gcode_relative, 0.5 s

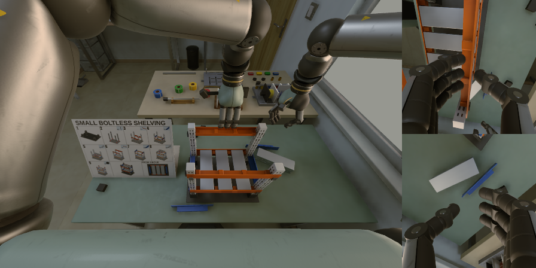R 526 -343 996, -7 -3 -100, 74 67 -7, 28, tips 0 -23 144, 23 23 146, 0 23 146, -23 23 146. L 476 -94 1049, -14 0 -99, 99 -1 -14, 14, tips 0 17 144, 23 -14 146, 0 -15 146, -23 -14 146. Base. Head 0 52. Camera 131 -2 1417, 62 0 -79, 0 -100 0

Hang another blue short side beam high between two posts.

T1 G91 G1 X22.3 Y-12.7 Z-119.0 A-1.6 B1.6 C-33.5 S26.2
T1 M100 (thumb) 0.0 -5.7 2.5
T1 M100 (index) 0.0 0.3 0.6
T1 M100 (middle) 0.0 0.8 1.1
T1 M100 (ring) 0.0 0.8 1.1
T2 G91 G1 X-0.6 Y75.3 Z31.9 A0.0 B-2.2 C0.0 S15.9
T2 M100 (thumb) 0.0 -1.1 0.8
T2 M100 (middle) 0.0 0.9 1.0
